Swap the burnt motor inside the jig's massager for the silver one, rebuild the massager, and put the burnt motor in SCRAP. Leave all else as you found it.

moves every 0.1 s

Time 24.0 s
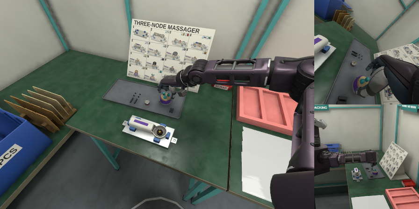C549 R509607356490599507424488564032t513508605i513568605m505537563r492534556l482533550e584544304

R495498479498519499500t500511500i500488500
R496497480498520499500t500509500i500488500
R496497480498520499500t500509500i500495500
R496497480498519500500t500503500i500495500
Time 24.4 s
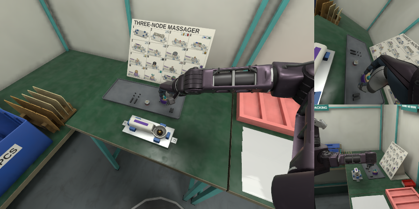C549 R508606348493600506445491583014t513520605i513555605m505537562r492534556l482533550e585546303

R495497480498519500500t500504500i500498500
R495497480498519499500t500502499
R495498479498519499500t500504499i500497499m500500498r500500498l500500499
R496498479498519499500t500502499m500500499r500500499e485495509
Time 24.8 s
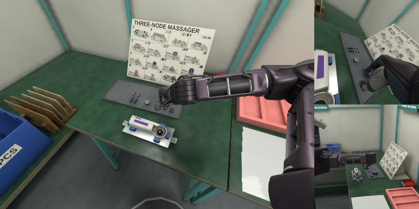C549 R506605339495600505470493595009t513524604i513553605m505537562r492534555l482533550e582548305

R496498480498519499500t500502500i500497500m500500499r500500499e479485511
R496498480498519498500i500498500m500500499r500500499l500500499e474479512
R495498479498519499500i500499500m500500498l501500498e469472511
R495498479498519499500i500502500m500500501r500500501l500500501e462461508
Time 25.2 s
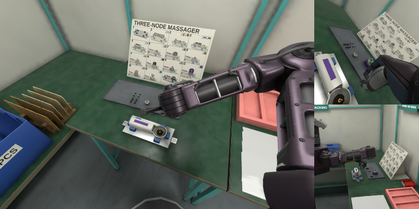C549 R505605331497600504497496600005t513526604i513550605m505537560r492534554l482533549e571540310

R496497479498519499500e458457505
R496497480498520499500e456459501
R497500481497519499500m500500501e459469499
R497503483498518499500e462478499
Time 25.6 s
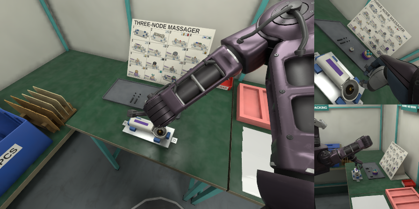C549 R504604323499600501525499597006t513526604i513552605m505537562r492534555l482533550e554523311

R497511487499514499500e467489501
R497523492499507499500e470501503
R498527495e480511506
R499522497e489514506
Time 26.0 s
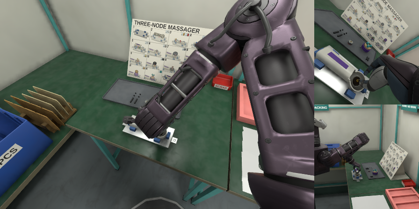C549 R503612319500600500537500593006t513526604i513552605m505537562r492534555l482533550e541523312

R500514499e495511504
R500508500
R499503499
hold
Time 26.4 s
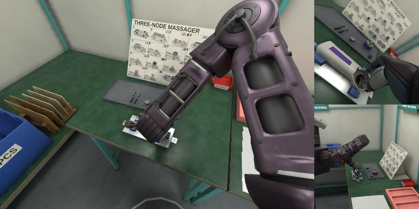C549 R503616319500600500537500593006t513526604i513552605m505537562r492534555l482533550e540526314

hold
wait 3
R499499500
R499499501
hold
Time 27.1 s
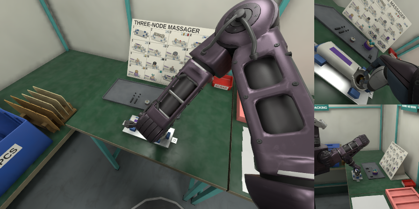C549 R503616319500600500537500593006t513526604i513552605m505537562r492534555l482533550e540526314

hold
Rt500504500i500496500
hold
Rt500504500i500496500
Rt500504500i501496500
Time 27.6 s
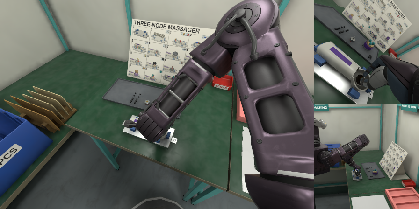C549 R503616319500600500537500593001t513529604i513549605m505537562r492534555l482533550e540526313

Ri501496500
Rt500504500i501496500
Rt500504500i500496500
Rt500501500i500499500
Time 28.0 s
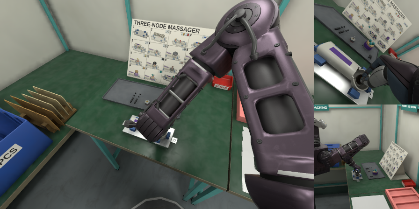C549 R503616319500600500537500593000t513532605i514545606m505537562r492534555l482533550e540526314

R499499499m500500499l501500499
R499493499t500500499r500500499
R499486499
R500482499t500502499i500497499m500500499
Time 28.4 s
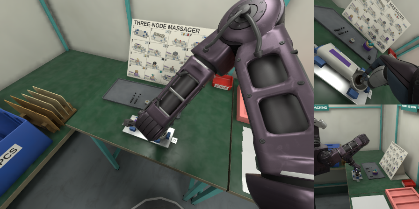C549 R503613319500600500537500593000t513531604i514545606m505537562r492534555l482533549e541524313

R500483499
R499489500
Rt500502500i500498500
R499499499
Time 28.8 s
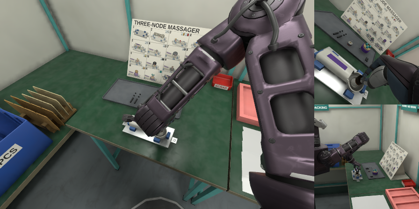C549 R503609319500600500537500593000t513532604i514545606m505537561r492534554l482533549e543520311

hold
hold
hold
R497500510
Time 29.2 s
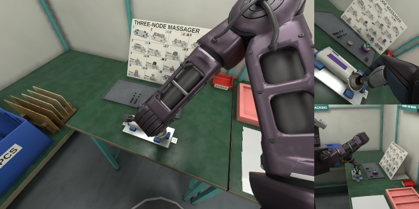C549 R503609319500600500537500593000t513532605i514545606m505537561r492534554l482533549e543520311

R494500521501500499500e499499500
R492500533e497499500
R490500542502500499500
R489500547503500498500
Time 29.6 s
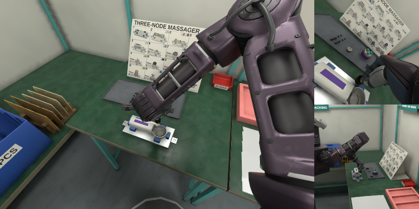C549 R500609332501600501537498593000t513532605i514545606m505537561r492534554l482533549e542521312

R489500550503500498500
R488500550503500499500
R488499550503500499500e494520507
R488499550503500498500
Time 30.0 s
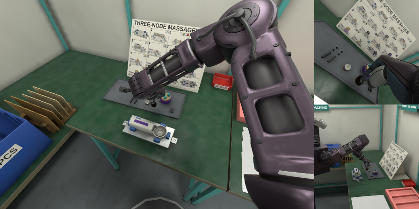C549 R496609353504600505537494593000t513532605i514545606m505537561r492534554l482533549e539527314

R489501549e489526507
R489504545503500499500e489530507
R491509539503500499500
R494517524e490530504
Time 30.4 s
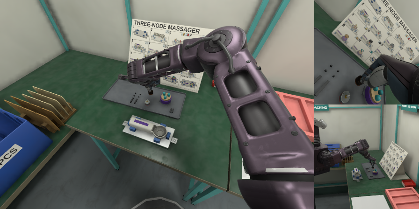C549 R492611373506600507537491592000t513532605i514545606m505537561r492534554l482533549e534539316

R496524510e494528503
R499522501e498521502
R499515499
R499507499
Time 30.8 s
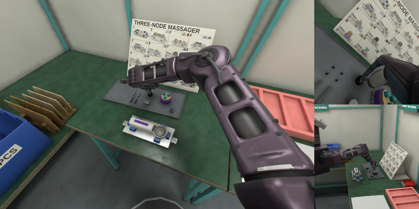C549 R491619376506600508537491592000t513532605i514545606m505537561r492534554l482533549e532548317

hold
Rt500501500i500499500
Rt500499500i500501500
Rt500496500i499503500
Rt500494500i499506500
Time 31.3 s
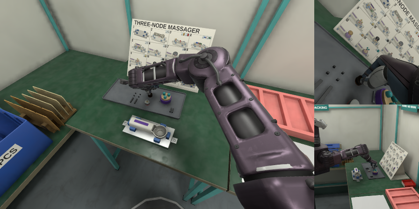C549 R491620376506599508537490592000t512529605i514544606m505537561r492534554l482533549e532548317

Rt500491499i498513499m500500501r500500501
Rt500496500i499511500l500500501
Rt500499500i499506499
Rt500502500m500500501
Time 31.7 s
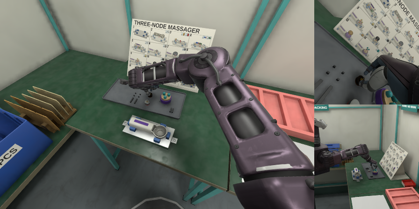C549 R491620376506599508537490592008t512525604i513554606m505537562r492534555l482533550e532548317

Ri500499500
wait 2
R500489499
R499479496
R496481481497500502500
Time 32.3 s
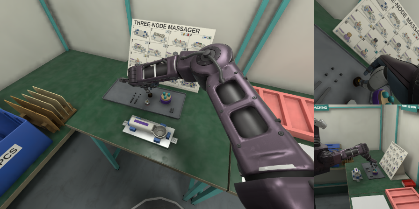C549 R491616375506599508537490592007t512525604i513553606m505537562r492534555l482533550e533546317

R493491467494500504500
R493497467494500504500e509489499
R495500475496500503500
R497501486
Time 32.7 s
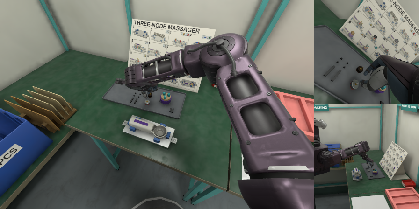C549 R489614363501600501537499593007t512526604i513553606m505537562r492534555l482533550e537541317

R499501495499500501500
R499500499
hold
hold
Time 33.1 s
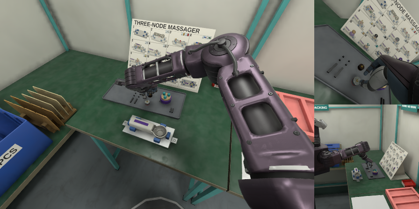C549 R488614362500600500537500593007t512526604i513553606m505537562r492534555l482533550e537541317

hold
R499506500
R499512500
R499513500
